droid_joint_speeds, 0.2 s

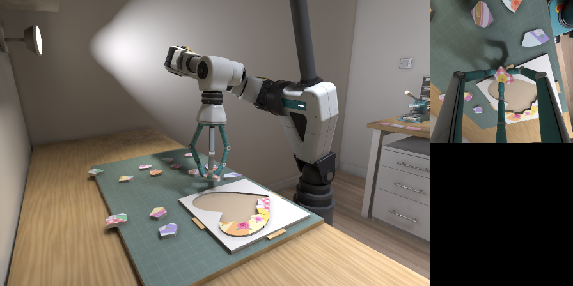R joints 130 23 -94 127 105 -79 -26, 492 59 868, 11 6 -99, -63 78 -2, 30, tips 0 -20 199, 19 11 200, -20 11 200. Torso joints 159. Base. Camera 770 706 1169, -40 -87 -28, -90 43 -3

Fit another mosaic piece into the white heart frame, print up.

[-0.01, -0.59, 0.14, 0.01, -0.08, 0.06, -0.12, 0.91, 0.000, 0.000, 0.000, 0.000, 0.000, 0.000, 0.000, 0.000, 0.000, -0.001, 0.000, 0.000, 0.00]
